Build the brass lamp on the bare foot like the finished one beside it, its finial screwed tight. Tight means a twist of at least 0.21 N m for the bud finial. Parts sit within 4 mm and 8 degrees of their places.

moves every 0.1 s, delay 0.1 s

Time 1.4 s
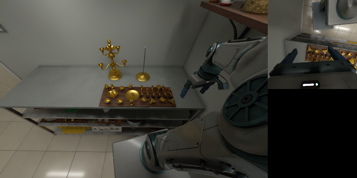C548 R579602331501600500403501476110e538520256

hold
R500497500
R500491500e500491500
R500482500e500482500
R500475500e500477499
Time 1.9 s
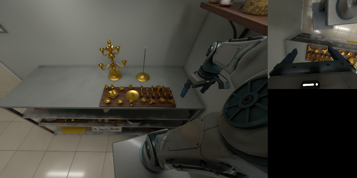C548 R579602331501600500403501476110e538521256

R500473500e500478498
R500476500e500478499
R500478500e500478500
R500479500e500478501
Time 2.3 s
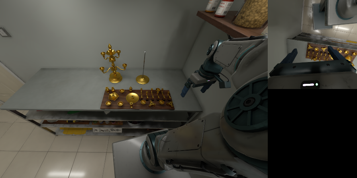C548 R579601331501600500403501476110e538520256

R500483500e500478502
Re500485503
hold
hold
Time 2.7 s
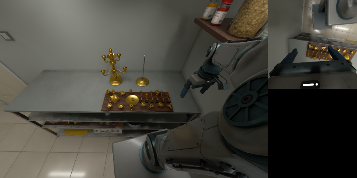C548 R579603331501600500403501476110e538520256

hold
hold
hold
B499500500
B496500500
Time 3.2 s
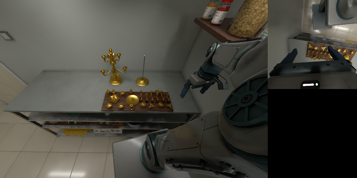C548 R579602331501600500403501476110e538520256

B493500500
B491500500
B490500500
B491500500
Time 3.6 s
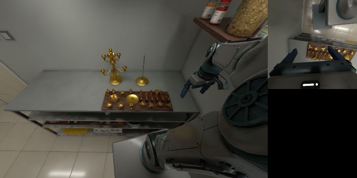C548 R579602331501600500403501476110e538520256

B493500500
B495500500
hold
hold
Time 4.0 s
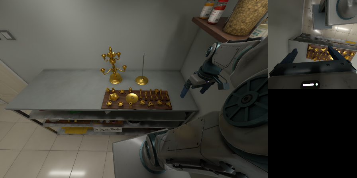C548 R579602331501600500403501476110e538520256

B499500500
B498500500
B496500500
B496500500
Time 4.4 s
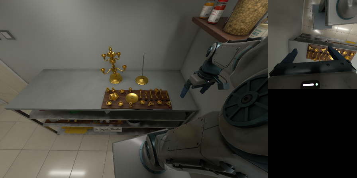C548 R579602331501600500403501476110e538520256

B495500500
B495500500
B494500500
B495500500
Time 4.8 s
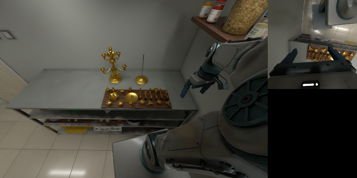C548 R579602331501600500403501476110e538520256

B495500500
B496500500
B497500500
B498500500
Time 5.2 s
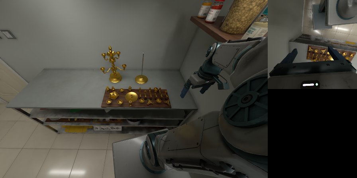C548 R579602331501600500403501476110e538520256

hold
hold
hold
hold
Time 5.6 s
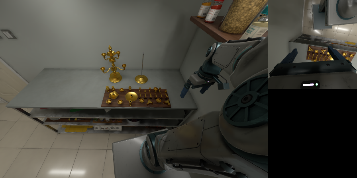C548 R579602331501600500403501476110e538520256

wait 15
B500500503
B500500508
B500500516
B500500524
B500500531
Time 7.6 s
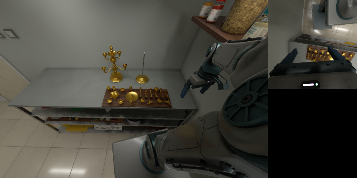C548 R579602331501600500403501476110e538520256

B500500537
B500500543
R499500500 B500500549
B500500554
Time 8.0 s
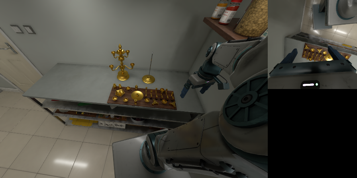C548 R579602331501600500403501476110e538520256

B500500560
B500500565
R500500501 B500500570
B500500574
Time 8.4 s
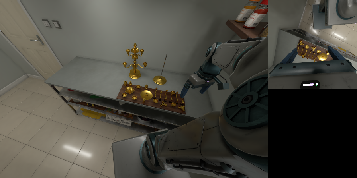C548 R578602331501600500403501476110e538520256

B500500578
B500500582
B500500585
B500500587
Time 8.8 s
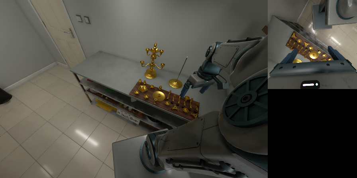C548 R578602332501600500403501476110e538520257

B500500589
B500500590
B500500591
B500500591
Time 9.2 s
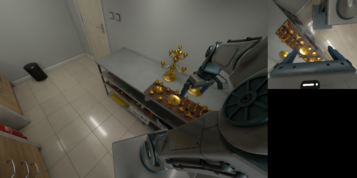C548 R578602332501600500403501476110e538520257

B500500591
B500500591
B500500589
B500500587
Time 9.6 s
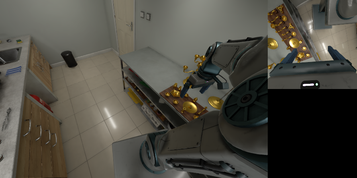C548 R578602332501600500403501476110e538520257

B500500584
B500500582
B500500578
B500500574
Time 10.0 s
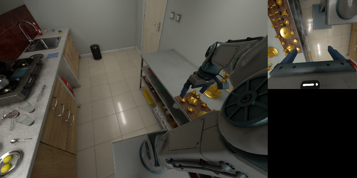C548 R578602332501600500403501476110e538520257

B500500569
B500500564
B500500558
B500500553
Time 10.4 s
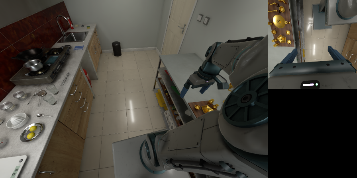C548 R578602332501600500403501476110e538520257

B500500547
B500500541
B500500535
R501500499 B500500528
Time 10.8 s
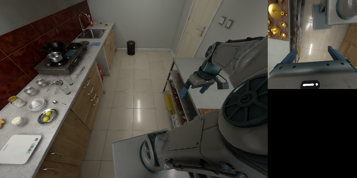C548 R578602332501600500403501476110e538520257

B500500521
B500500514
B500500508
B500500501
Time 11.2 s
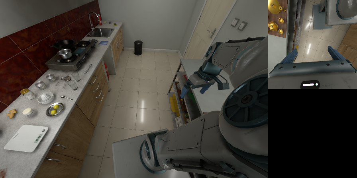C548 R579602331501600500403501476110e538520256

B501500494
B503500487
B504500480
B506500474
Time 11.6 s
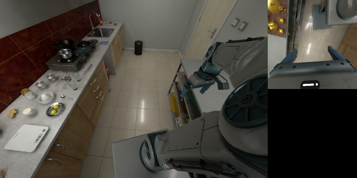C548 R579602331501600500403501476110e538520257

B507500468
B508500463
R501500500 B509500458
B511499453
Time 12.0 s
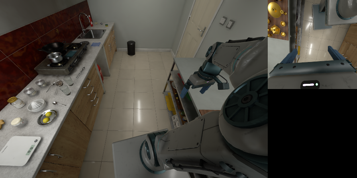C548 R579602331501600500403501476110e538520256

B512499447
B513499442
B514499438
B515499434
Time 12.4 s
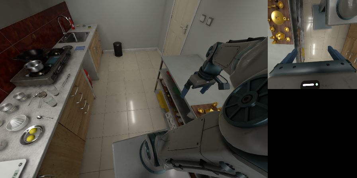C548 R579602331501600500403501476110e538520257

B516499430
B517499426
B518499422
B518498418
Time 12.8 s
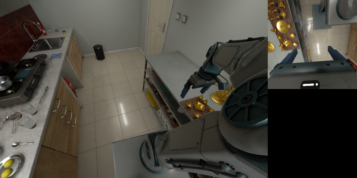C548 R579602331501600500403501476110e538520257

B519498416
B519498414
B520498413
B520498411
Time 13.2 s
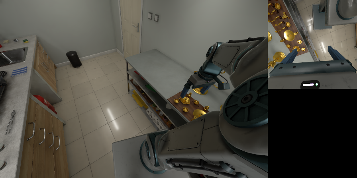C548 R579602331501600500403501476110e538520256

B520498410
B520498410
B521498410
B521498410
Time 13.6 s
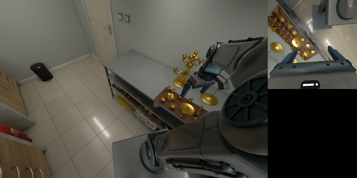C548 R579602331501600500403501476110e538520256

B520498410
B520498411
B520498413
B519498415
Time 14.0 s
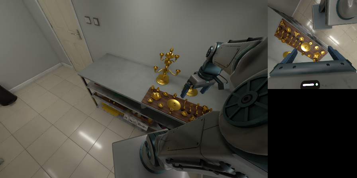C548 R579602331501600500403501476110e538520257

B518498417
B518498420
B518498423
B517498426
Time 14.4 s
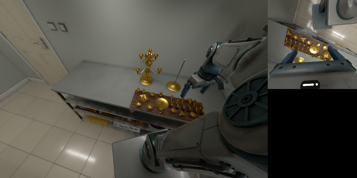C548 R579602331501600500403501476110e538520257

B516498430
B515498434
B514498439
B512498443
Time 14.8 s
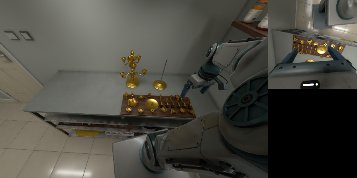C548 R579602331501600500403501476110e538520256

B511498448
B510498453
B510499458
B508499464
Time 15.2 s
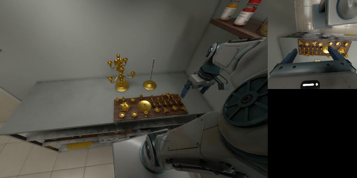C548 R579602331501600500403501476110e538520257

B507499469
B505499474
B504499480
R499500501 B502499487
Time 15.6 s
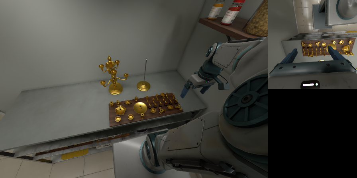C548 R579602331501600500403501476110e538520256

B501499492
B504499496
B513499498
B519499501
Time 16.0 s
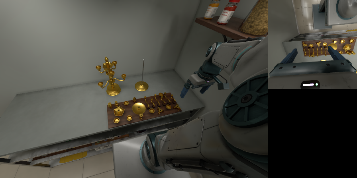C548 R579602332501600500403501476110e538520258

B517499506
hold
hold
hold
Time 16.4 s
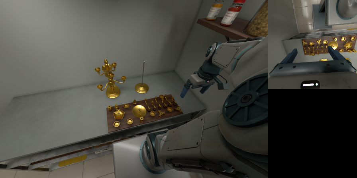C548 R579602331501600500403501476110e538520256

hold
hold
hold
hold
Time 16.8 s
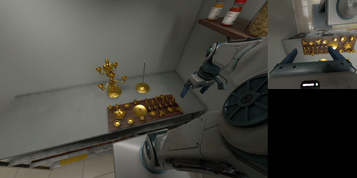C548 R579602331501600500403501476110e538520256

hold
hold
hold
R494500509498506500460 B500500500
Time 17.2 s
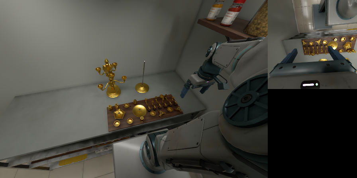C548 R579602331501600500403501476110e538520256

R487501520495512500500
R478502534492519500500
R473501542490524500500
R470501545489527500500
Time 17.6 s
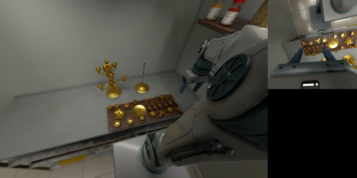C548 R572603341500600492400499495070e535519273

R469502546490528501500
R469502546490528502500
R469501546490528504500
R469501547490528505500
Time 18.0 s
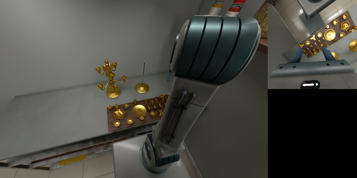C548 R560603360492597478406500535070e529522298

R469501547491528506500
R469501546492528506500
R469501546492528507500
R468501547493528508500
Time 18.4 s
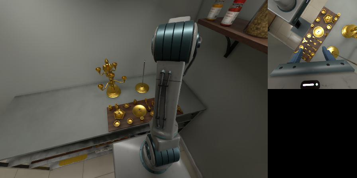C548 R547604379475593473427500568070e525531319

R469501548494528509500
R469501548495528510500
R469501548496528510500
R469500548497528511500e498519522
